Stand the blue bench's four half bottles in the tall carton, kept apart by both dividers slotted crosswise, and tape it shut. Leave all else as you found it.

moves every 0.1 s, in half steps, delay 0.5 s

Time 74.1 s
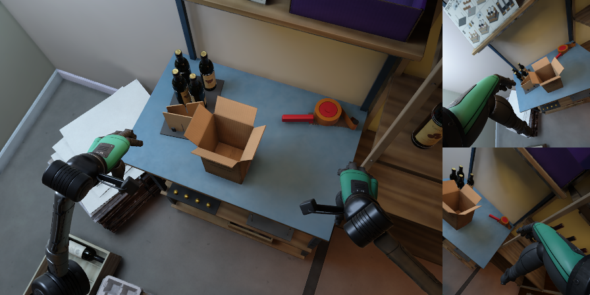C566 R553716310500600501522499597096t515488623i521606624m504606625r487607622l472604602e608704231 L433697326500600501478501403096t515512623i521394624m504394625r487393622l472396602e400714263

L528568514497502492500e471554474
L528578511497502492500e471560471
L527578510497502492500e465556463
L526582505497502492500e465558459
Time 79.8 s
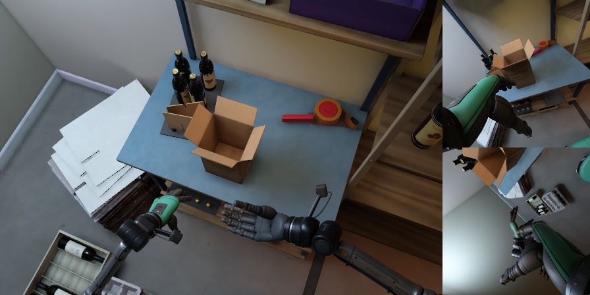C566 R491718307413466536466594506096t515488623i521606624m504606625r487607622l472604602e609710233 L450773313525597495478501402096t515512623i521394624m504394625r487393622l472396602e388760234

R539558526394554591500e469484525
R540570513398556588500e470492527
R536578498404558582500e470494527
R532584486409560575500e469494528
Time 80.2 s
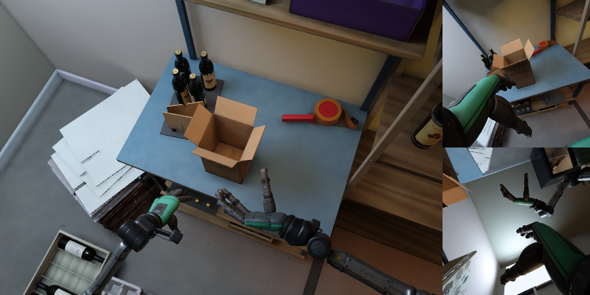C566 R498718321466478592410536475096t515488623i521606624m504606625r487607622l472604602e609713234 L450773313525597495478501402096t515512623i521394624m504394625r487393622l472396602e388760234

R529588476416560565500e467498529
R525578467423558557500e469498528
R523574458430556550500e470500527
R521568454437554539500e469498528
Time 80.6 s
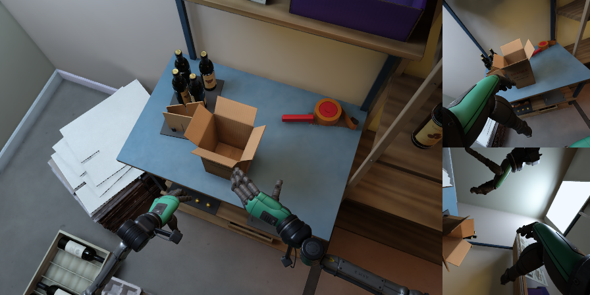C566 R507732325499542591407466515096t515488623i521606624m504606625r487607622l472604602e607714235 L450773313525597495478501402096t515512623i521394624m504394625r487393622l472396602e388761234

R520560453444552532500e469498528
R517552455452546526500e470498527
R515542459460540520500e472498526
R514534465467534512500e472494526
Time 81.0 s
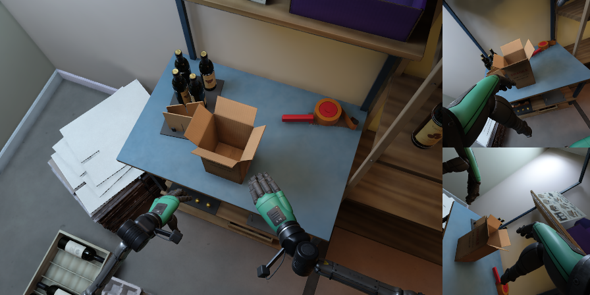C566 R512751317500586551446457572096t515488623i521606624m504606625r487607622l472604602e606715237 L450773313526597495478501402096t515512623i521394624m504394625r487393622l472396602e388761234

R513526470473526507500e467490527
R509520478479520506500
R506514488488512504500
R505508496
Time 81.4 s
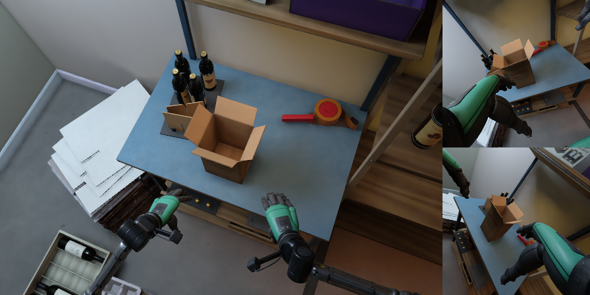C566 R515763305491598517484482597096t515488623i521606624m504606625r487607622l472604602e606717237 L450773313525597495478501402096t515512623i521394624m504394625r487393622l472396602e388761234

hold
hold
hold
hold
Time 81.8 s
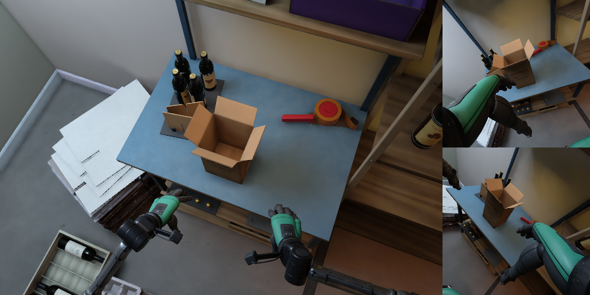C566 R516767298487599502503499600096t515488623i521606624m504606625r487607622l472604602e605717238 L450773313526597495478501402096t515512623i521394624m504394625r487393622l472396602e388761234

hold
R506504505
hold
R506504505
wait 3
B503503499
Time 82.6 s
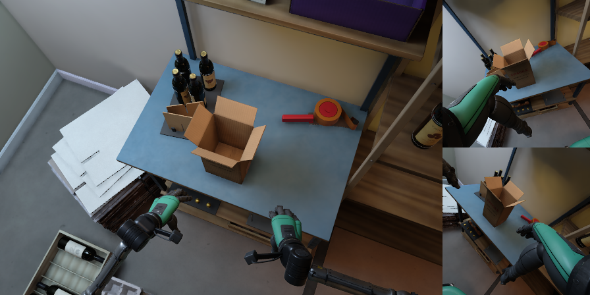C566 R516768298486599501504499600096t515488623i521606624m504606625r487607622l472604602e605718238 L450773313525597495478501402096t515512623i521394624m504394625r487393622l472396602e388760234

B508510498
B515518496
B522527494
R495508514497500500500 B528534492
B533541490
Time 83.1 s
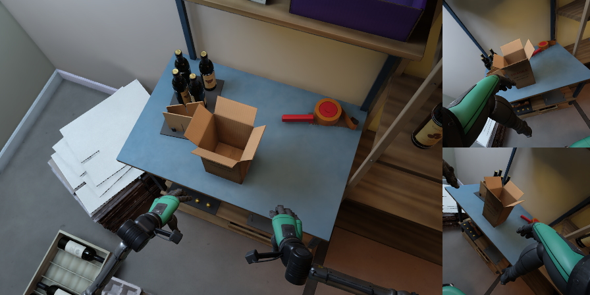C566 R517768298486599501504499600096t515488623i521606624m504606625r487607622l472604602e606718238 L450773313525597495478501402096t515512623i521394624m504394625r487393622l472396602e388760234

B538544489
B542547488
L478502494e493496488 B543551488
Le492492493 B543554488
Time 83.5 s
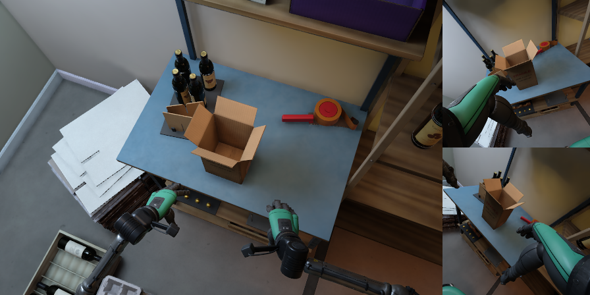C566 R513767304486599502505499600096t515488623i521606624m504606625r487607622l472604602e601718244 L447772319525597495477501403096t515512623i521394624m504394625r487393622l472396602e383760242

L480502497 B543555488
B543553488
B541549488
B537543489
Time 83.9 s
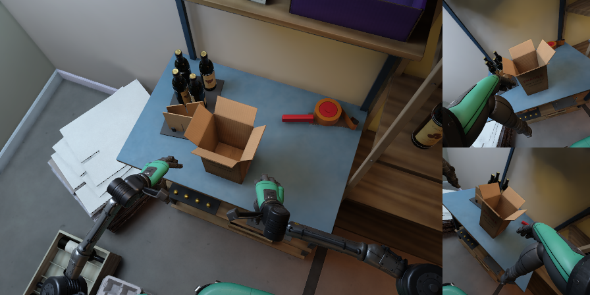C566 R505769325485599501508500600096t515488623i521606624m504606625r487607622l472604602e585717262 L440773342524597493474500403096t515512623i521394624m504394625r487393622l472396602e370762261

B532538491
B527532493
L498494491 B520525494
B513517496
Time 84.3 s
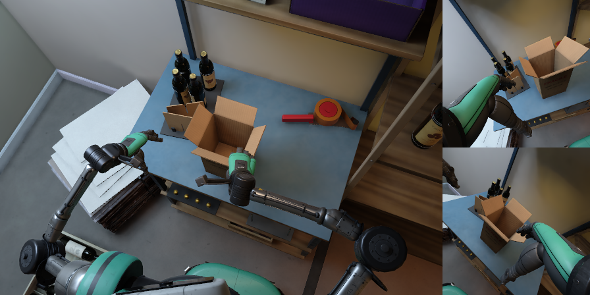C566 R487768346487599502512500599096t515488623i521606624m504606625r487607622l472604602e569717282 L422774366526596493471501404096t515512623i521394624m504394625r487393622l472396602e353761287

B507509498
hold
hold
B501501500
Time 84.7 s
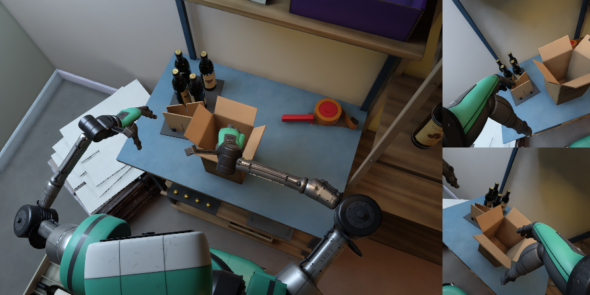C566 R480769365486599502514500599096t515488623i521606624m504606625r487607622l472604602e559717298 L416774386525597492468500405096t515512623i521394624m504394625r487393622l472396602e343761309

R499498498 B502503499
B503504499
B504505499
B504505499
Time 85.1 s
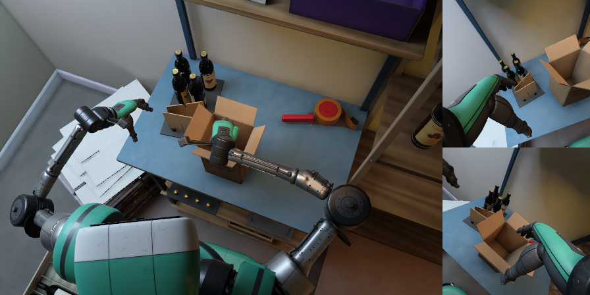C566 R477769370486599502515500599096t515488623i521606624m504606625r487607622l472604602e555717302 L413774392525596491467500406096t515512623i521394624m504394625r487393622l472396602e340761315

B505506499
B505506499
B505507498
B505507498
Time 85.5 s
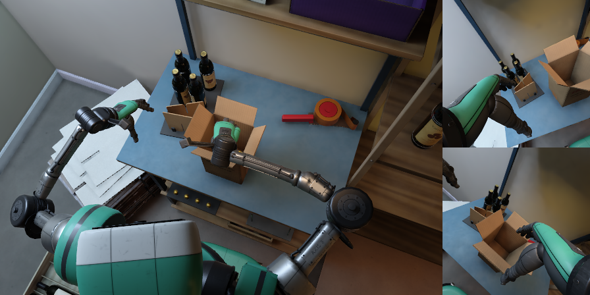C566 R477768369486599502515500599096t515488623i521606624m504606625r487607622l472604602e555717302 L413773391525597492467501406096t515512623i521394624m504394625r487393622l472396602e340761316

B506508498
B507508498
B507508498
B507508498
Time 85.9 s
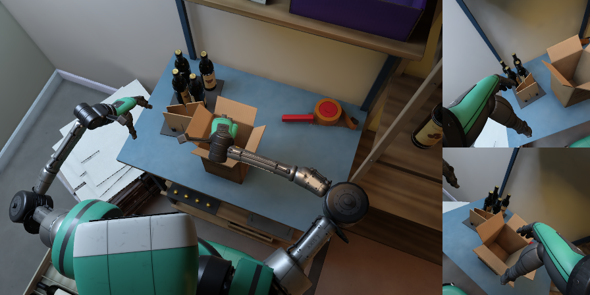C566 R476768372486599502516500599096t515488623i521606624m504606625r487607622l472604602e554717305 L412773394525597492467500406096t515512623i521394624m504394625r487393622l472396602e338761319

B507509498
B507509498
B507509498
B507508498
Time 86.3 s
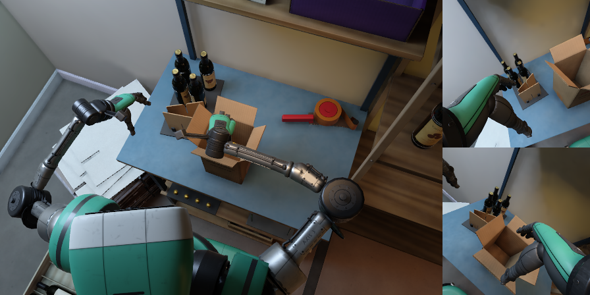C566 R474768375486599502516500599096t515488623i521606624m504606625r487607622l472604602e552717308 L410773398525597492466500406096t515512623i521394624m504394625r487393622l472396602e336761323

B507508498
B507508498
B506508498
B506507499
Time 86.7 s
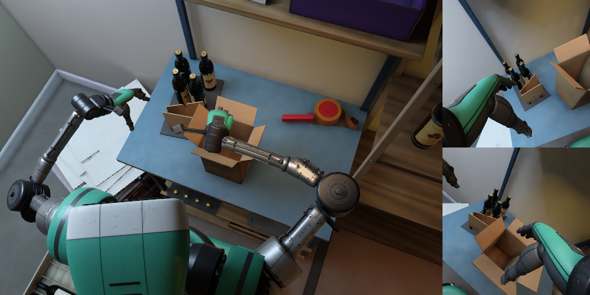C566 R473768379486599502517500599096t515488623i521606624m504606625r487607622l472604602e549717311 L409773402525597491466500406096t515512623i521394624m504394625r487393622l472396602e334761327

B505506499
B505506499
B504506498
B504505499
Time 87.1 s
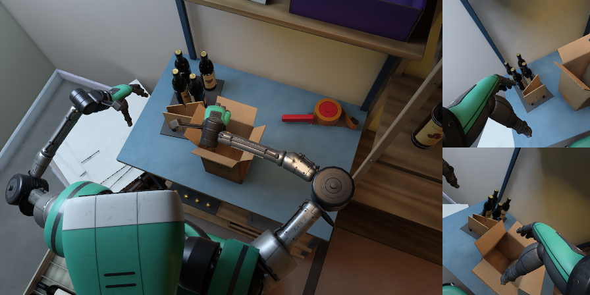C566 R471768383486599502517500598096t515488623i521606624m504606625r487607622l472604602e547717314 L407773406525597491465500406096t515512623i521394624m504394625r487393622l472396602e332761332

B503504499
B503503499
hold
B501501500
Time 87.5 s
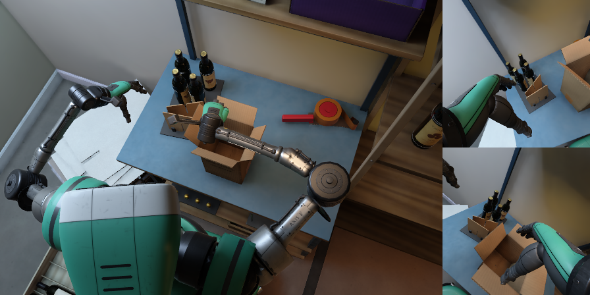C566 R469768386486599502518500598096t515488623i521606624m504606625r487607622l472604602e546717317 L406773410525597491465500406096t515512623i521394624m504394625r487393622l472396602e331761335

hold
hold
B501501500
hold
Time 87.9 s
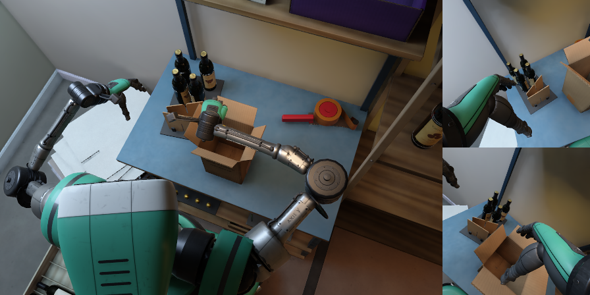C566 R468768388486599502518500598096t515488623i521606624m504606625r487607622l472604602e545717318 L405773412525597491464500407096t515512623i521394624m504394625r487393622l472396602e330761338

B501502499
B501502499
B502502499
B503502500
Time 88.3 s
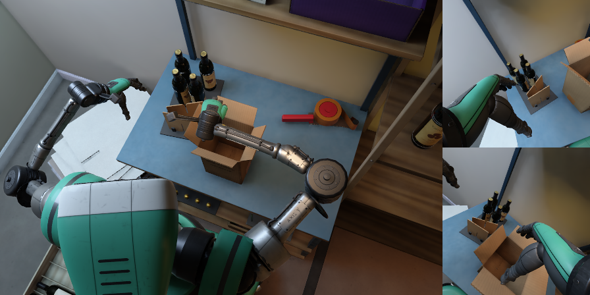C566 R468768388486599502518500598096t515488623i521606624m504606625r487607622l472604602e544717319 L405773412524597491464500407096t515512623i521394624m504394625r487393622l472396602e329761338

B503503500
B503504499
B503504499
B503504499
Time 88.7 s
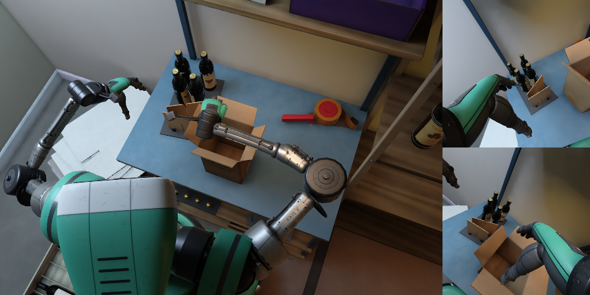C566 R468768389486599502518500598096t515488623i521606624m504606625r487607622l472604602e544717319 L405773413524597491464500407096t515512623i521394624m504394625r487393622l472396602e329761339

B503504499
B503504499
B503504499
B503504499
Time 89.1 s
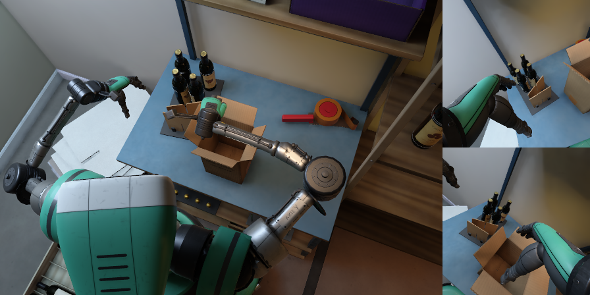C566 R468768390486599502518500598096t515488623i521606624m504606625r487607622l472604602e543717321 L404773414524597491464500407096t515512623i521394624m504394625r487393622l472396602e328761341

B504504499
B504504499
B504504499
B500499500
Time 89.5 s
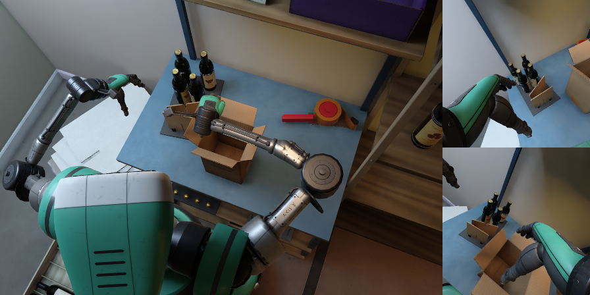C566 R467768392486599503519500598096t515488623i521606624m504606625r487607622l472604602e542717322 L403773416524597491464500407096t515512623i521394624m504394625r487393622l472396602e327761343

hold
hold
hold
hold
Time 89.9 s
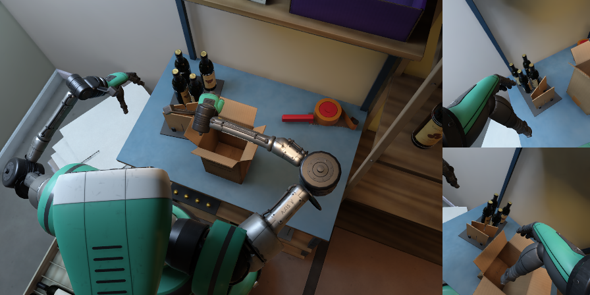C566 R466768394486599503519500598096t515488623i521606624m504606625r487607622l472604602e541717324 L403773418524597491464500407096t515512623i521394624m504394625r487393622l472396602e327761345

hold
hold
hold
hold
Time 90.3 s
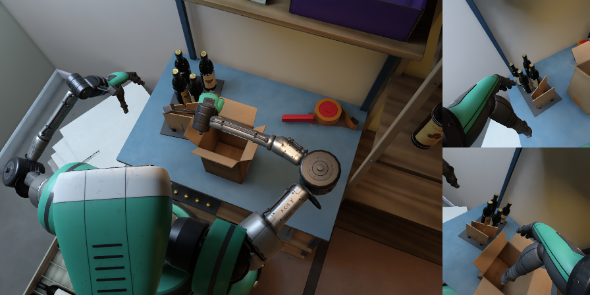C566 R466768394486599503519500598096t515488623i521606624m504606625r487607622l472604602e542717324 L403773418524597491464500407096t515512623i521394624m504394625r487393622l472396602e327761345

hold
hold
hold
hold
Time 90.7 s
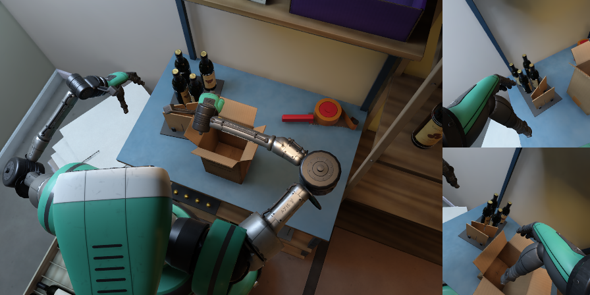C566 R466768394486599502519500598096t515488623i521606624m504606625r487607622l472604602e542717324 L403773418524597491464500407096t515512623i521394624m504394625r487393622l472396602e327761345

hold
hold
hold
B499499500
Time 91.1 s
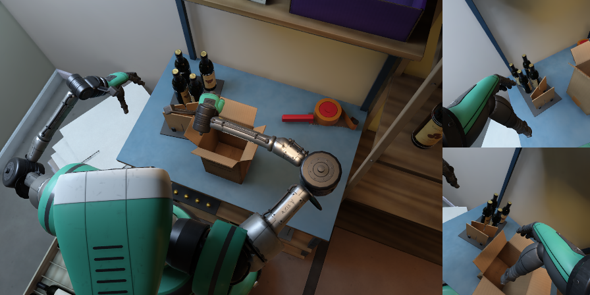C566 R466768394486599503519500598096t515488623i521606624m504606625r487607622l472604602e542717324 L403773418524597491464500407096t515512623i521394624m504394625r487393622l472396602e327761345

B498497501
B497496501
B497496501
B500500500
Le516524501
Le534550502
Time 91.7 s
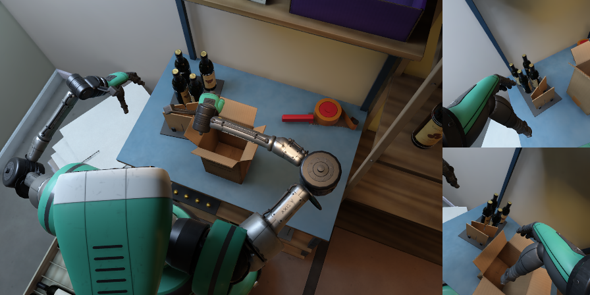C566 R466768394486599503519500598096t515488623i521606624m504606625r487607622l472604602e542717324 L403773418524597491464500407096t515512623i521394624m504394625r487393622l472396602e327761345

Le547562503
Le552560503
Le555556504
Le558550504
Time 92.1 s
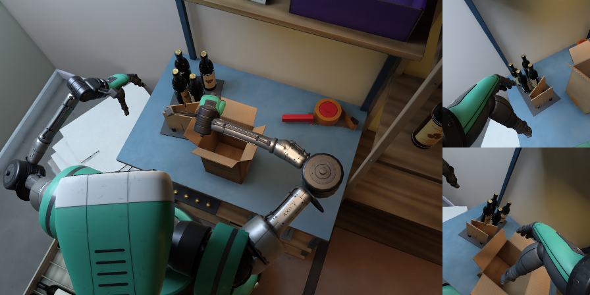C566 R467768392486599503519500598096t515488623i521606624m504606625r487607622l472604602e542717323 L404773416524597491464501407096t515512623i521394624m504394625r487393622l472396602e328761343

Le542534503
hold
hold
hold
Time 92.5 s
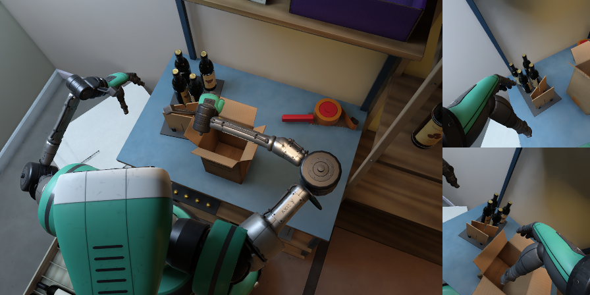C566 R466768394486599502519500598096t515488623i521606624m504606625r487607622l472604602e542717323 L403773418525596491464500407096t515512623i521394624m504394625r487393622l472396602e336772344

hold
hold
hold
Ri501500500r500487501l500497502 L500500500
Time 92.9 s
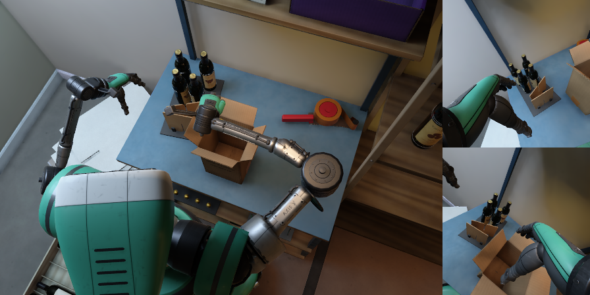C566 R467768393486599503519500598096t515488623i521606624m504606625r487607622l472604602e542717323 L404773417525597491464500407096t515512623i521394624m504394625r487393622l472396602e344780345

Ri502500500m501500500r500460494l502476507
Ri502500500m502500500r502440468l506444494
Rm502500500r503450451l507440465
Rr503477455l504464454
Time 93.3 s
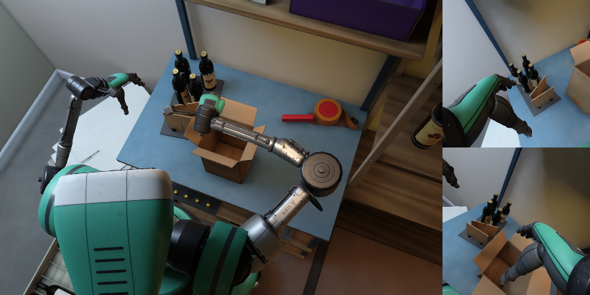C566 R467768393486599503519500598096t515488623i521606624m504606625r487607622l472604602e542717323 L403773417524597491464500407096t515512623i521394624m504394625r487393622l472396602e344779345

Rl501492468
Rl500501486
Rr500500497
Rl501500497
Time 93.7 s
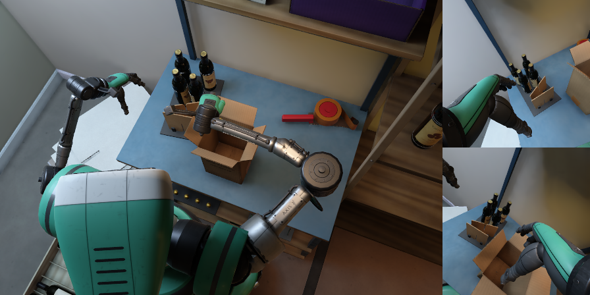C566 R467768393486599503519500598096t515488623i523605624m505606625r487563613l474574609e542717323 L403773417524597491464500407096t515512623i521394624m504394625r487393622l472396602e344779345

Li501500500r500513502l500503502
Li502500500m501500500r501546492l502524507
Li502500500m502500500r502561468l506556494
Lr502548450l507560465
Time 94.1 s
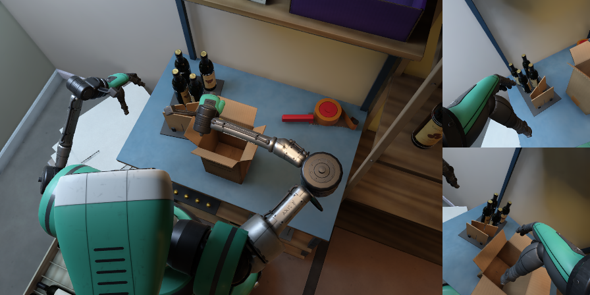C566 R467768393486599503519500598096t515488623i523606624m506606625r490540568l478539563e542717323 L403773417524597491464500407096t515512623i521394624m504394625r487393622l472396602e344779345

Lr502520459l504536454
Ll501508468
Ll500499486
Rt500501500i500497501m500499500 Lt500499500i500503501m500501500r500499494
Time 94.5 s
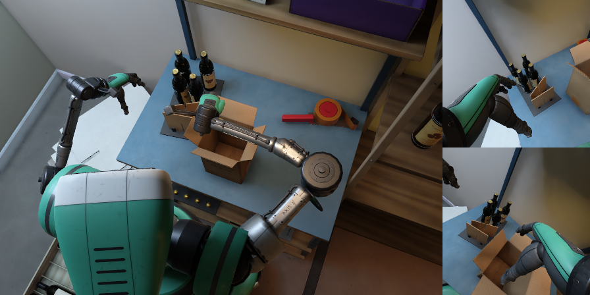C566 R467768393486599503519500598096t515488623i523606624m506606625r490540566l479539560e542717323 L403773417524597491464500407096t515512623i522395624m504394625r488413623l472403606e344779345

R493506510t500506501i500490501m500493500 L492508499500496497500t500494501i500510501m500507500l501500497
R479514526501502502500t500512501i500486501m500488500 L482522499500490493500t500489501i500514501m500512500
R463526545502502503500t500514501i501488500m500488500 L470540500498484487500t500485501i501512500m500512500
R451534559504504502500t500511501i501489500m500488500 L460552500498478484500t500487500i501511500m500512500
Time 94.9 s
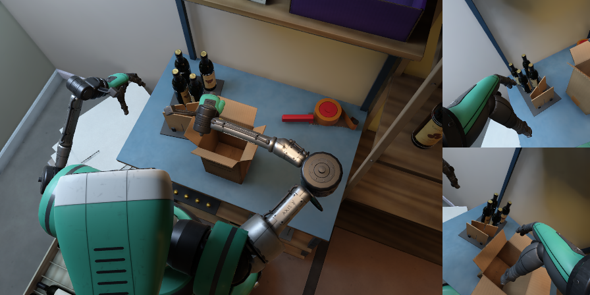C566 R467768393486599503519500598096t515488623i523606624m506606625r490540566l479539560e542717323 L403773417524597491464500407096t515512623i523394624m506394625r490460572l478462565e344779345

R446540568505504504500t500508500i500489500m500488500 L453560500497474482500t500488500i500511500m500512500
R441540571505504504500t500508500i500489500m500488500 L452562499497472482500t500487500i500511500m500512500
R442542573505504504500t500509500i500489500m500488500e432524546 L452562499497470480500t500487500i500511500m500512500
R444542572505504504500t500510500i500489500m500488500e425520543 L452564499498470481500t500489500i500511500m500512500
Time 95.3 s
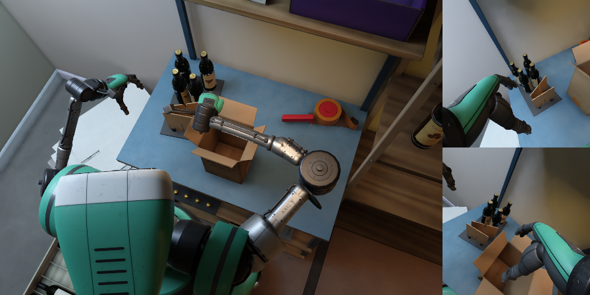C566 R465770395486599503519500598088t515494624i523595626m506599625r490540566l479539560e540718325 L402775417527596492467501406088t515506624i523405626m506401625r490459566l479461560e344781342

R444548566506504505500t500510500i500494500m500490500 L453562497497472482500t500491500i500506500m500510500
R444558559t500510500i500496500m500495500 L456558498498474484500t500498500i500504500m500505500
R449574545505502504500t500503499i500496499m500497499 L463548497498480487500t500497500m500503500
R455584531504502502500i500498500m500499500 L473534500498486491500t500497499i500504499m500502499
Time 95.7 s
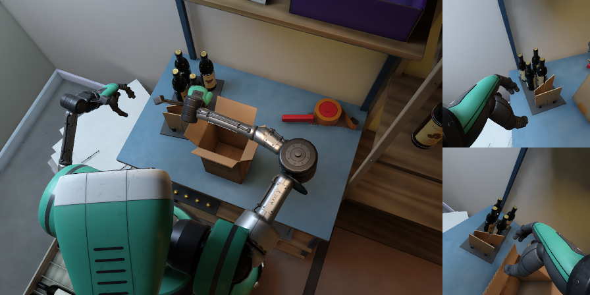C566 R454778409484599505522498598060t515507625i524581626m506584625r490540566l479539560e529723336 L393787417540592496484502401057t515489624i524419626m506416625r490460566l479461560e347788327

R465588513t500503500e455572503 L486518501498492494500t500501500i500501500m500501500
R471588501t501513498i499495499m500495499r500501498l500500499e464590492 Lt500499500
R479574498t500500501i500501500m500499500r500500499e472586486
R486550498t500499500i500502500l500501500e476562485 L502496499t500499500
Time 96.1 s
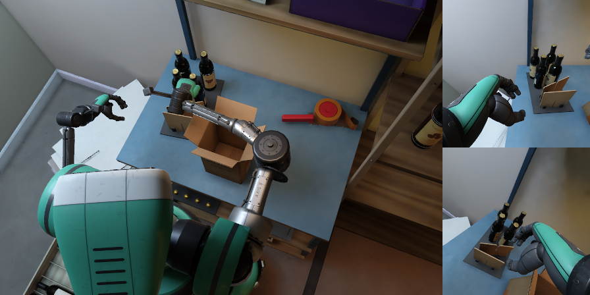C566 R442788423481598508524497597037t515519625i524571626m506571625r490540566l479539560e513729343 L384799417552585504505501400034t515478624i524429626m506429625r490460566l479461560e353792313

R492530499r500500501l500500501e487536490
hold
Rm500501500
hold
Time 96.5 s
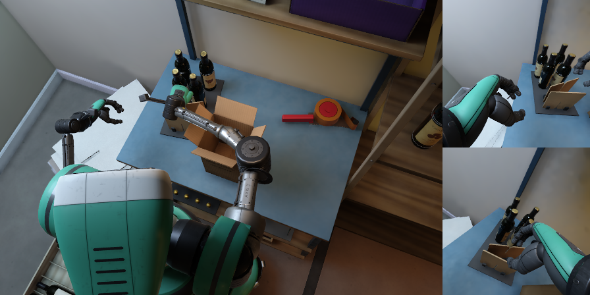C566 R434806426481598509524496597029t515525624i524568625m506569625r490540566l479539560e503744344 L380805417556583506512499401032t515477624i524431626m506430625r490460566l479461560e355794310

hold
hold
hold
R499498498
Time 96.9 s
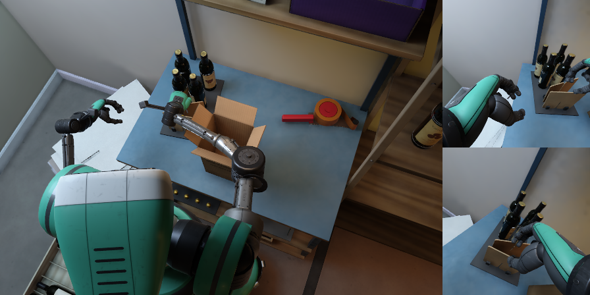C566 R432813426481598510524495597030t515524624i524570625m506569625r490540566l479539560e499752342 L380804417556583506512500401031t515476624i524431626m506430625r490460566l479461560e355794310

R496498498 L497496500
R496496498
R499498498
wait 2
R500518500t500501500i500499500m500499500
